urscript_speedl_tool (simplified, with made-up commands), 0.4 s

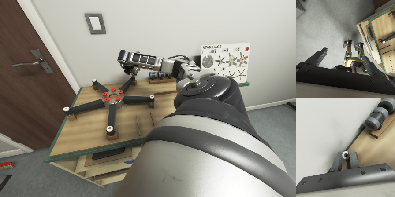R -106 336 650, 6 74 67, 87 29 -39, 22. L -338 -36 -160, 0 100 0, 50 0 87, 110. Base. Head -60 42. Camera 449, 0 67 74, 100 0 0

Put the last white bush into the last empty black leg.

right: speedl(in_tool([0.000, 0.006, 0.003, -0.07, 0.00, -0.06]), a=5)
right: rq_move(255)
left: speedl(in_tool([0.000, 0.000, 0.000, 0.00, 0.00, 0.00]), a=5)
left: rq_move(0)
set_base([0.000, 0.000, 0.000])
set_head([0.00, 0.00])
